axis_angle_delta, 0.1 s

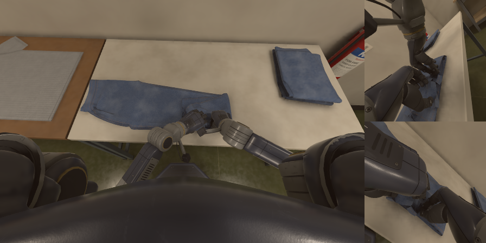R 336 -148 855, 0 0 -100, 100 4 0, 0, tips 16 42 125, 21 51 126, 7 50 126, -12 47 122, -28 49 109. L 337 -73 868, 35 -21 -91, -46 81 -37, 36, tips 15 -21 124, 21 -72 125, 4 -72 125, -12 -72 122, -27 -74 109. Base. Head 0 66. Camera 91 -1 1458, 41 0 -91, 0 -100 0

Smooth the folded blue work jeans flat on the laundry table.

right position: 0.0 0.0 0.0; thumb: 0.4 3.9 -2.2; index: -0.3 -2.3 -1.2; middle: -0.2 -1.2 -0.7; ring: 0.0 0.0 0.0; little: 0.0 0.1 0.0
left position: 0.0 0.0 -0.8; rotation: -0.66 -0.74 0.09 0.5; gripper: 3.5; thumb: 0.0 0.1 0.0; index: 0.0 -0.1 0.0; middle: 0.0 0.0 0.0; ring: 0.0 0.0 0.1; little: 0.0 0.0 0.0
base: 0.0 0.0 0.0
